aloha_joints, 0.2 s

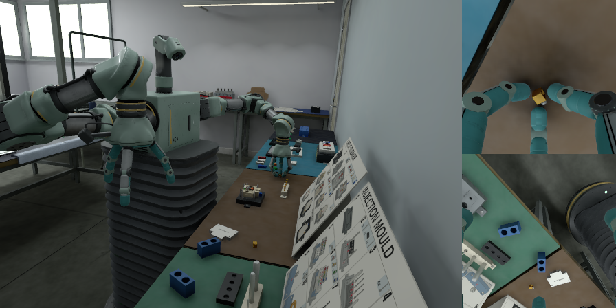R joints 155 85 -127 114 -136 150 29, 314 -477 241, 0 0 -100, -49 87 0, 142, tips 0 -82 147, 71 41 147, -71 41 147. L joints 100 74 -115 116 -120 89 0, 392 402 18, 0 0 -100, 96 -26 0, 23, tips 0 19 146, 17 -10 147, -17 -10 147. Torso joints 315. Base. Camera 763 -942 485, -41 87 -26, 90 44 4
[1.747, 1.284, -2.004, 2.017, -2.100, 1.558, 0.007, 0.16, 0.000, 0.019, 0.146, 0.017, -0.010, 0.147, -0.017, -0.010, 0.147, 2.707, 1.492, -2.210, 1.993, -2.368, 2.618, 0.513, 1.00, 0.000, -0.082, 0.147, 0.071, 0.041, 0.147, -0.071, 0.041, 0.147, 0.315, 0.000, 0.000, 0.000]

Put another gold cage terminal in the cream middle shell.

[1.748, 1.284, -2.004, 2.017, -2.100, 1.559, 0.007, 0.11, 0.000, 0.015, 0.146, 0.013, -0.008, 0.147, -0.012, -0.007, 0.147, 2.707, 1.492, -2.210, 1.993, -2.368, 2.618, 0.513, 1.00, 0.000, -0.082, 0.147, 0.071, 0.041, 0.147, -0.071, 0.041, 0.147, 0.315, 0.000, 0.000, 0.000]
